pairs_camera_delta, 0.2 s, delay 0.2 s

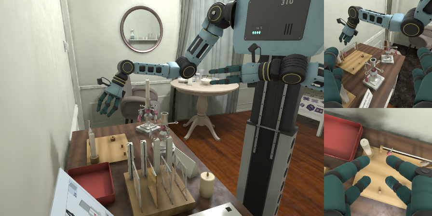R -260 15 879, -43 90 -3, -60 -27 75, 23, tips 19 -19 131, 19 19 131, -19 20 131, -19 -20 132. L 219 -122 719, -74 -5 67, 66 -24 71, 112, tips 19 66 131, 19 -66 131, -19 -66 131, -19 66 131. Base. Camera 1306, 0 -95 -32

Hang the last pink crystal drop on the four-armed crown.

R: position x=-20 y=-11 z=+21 rotation rx=-7.5 ry=+4.8 rz=+13.3 grip=+1 index index_x=+0 index_y=+0 index_z=+0 middle middle_x=+0 middle_y=+1 middle_z=+0 ring ring_x=+0 ring_y=+0 ring_z=+0 | L: position x=+0 y=+0 z=+0 thumb thumb_x=+0 thumb_y=+0 thumb_z=+0 index index_x=+0 index_y=+0 index_z=+0 middle middle_x=+0 middle_y=+1 middle_z=+0 ring ring_x=+0 ring_y=+0 ring_z=+0 | base forward=+0 left=+0 turn_left=+0.0
